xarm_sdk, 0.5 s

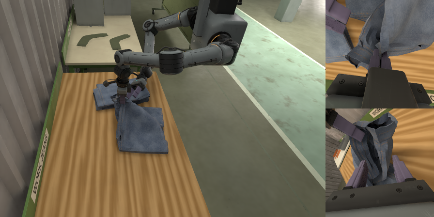R 472 58 958, 52 78 -35, 52 -62 -59, 59. L 533 157 999, -1 -9 -100, 14 99 -9, 7. Base. Camera 592 1172 1810, -22 -74 -64, -97 19 12
right.set_servo_cartesian([472.3, 58.0, 958.1, -120.8, -46.3, -10.3])
right.set_gripper_position(532)
left.set_servo_cartesian([533.3, 156.7, 999.3, -174.7, 0.3, 172.0])
left.set_gripper_position(64)
base.move(0.0, 0.0, 0.0)

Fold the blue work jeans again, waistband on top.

right.set_servo_cartesian([488.9, 93.5, 947.9, -120.6, -47.0, -14.4])
right.set_gripper_position(505)
left.set_servo_cartesian([533.6, 156.5, 1000.0, -174.7, 0.3, 172.0])
left.set_gripper_position(57)
